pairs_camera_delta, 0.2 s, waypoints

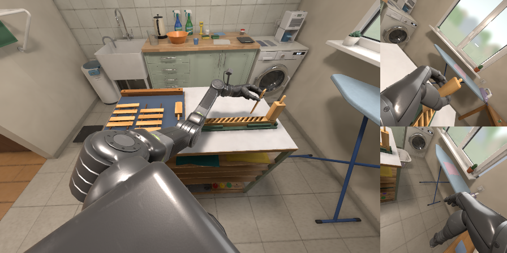R 532 284 32, 2 66 75, 74 -51 43, 96, tips 15 -12 123, 21 106 124, 4 106 125, -13 107 122, -28 104 102. L 350 -149 642, 74 60 -31, -66 56 -50, 26, tips 15 -25 124, 23 -67 125, 6 -67 125, -10 -43 56, -22 -42 51. Base. Head 48 48. Camera 1413, -2 -66 -75

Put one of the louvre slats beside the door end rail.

R: position x=+0 y=+0 z=+0 thumb thumb_x=+0 thumb_y=+0 thumb_z=+0 | L: position x=+34 y=+21 z=-6 rotation rx=-1.5 ry=+3.6 rz=-1.1 grip=-15 thumb thumb_x=+2 thumb_y=-23 thumb_z=-7 index index_x=-1 index_y=+11 index_z=-3 middle middle_x=-1 middle_y=+11 middle_z=-4 ring ring_x=+0 ring_y=+0 ring_z=+0 little little_x=+1 little_y=+1 little_z=+1 | base forward=+0 left=+0 turn_left=+0.0 | head pan=-0.1 tilt=+0.0
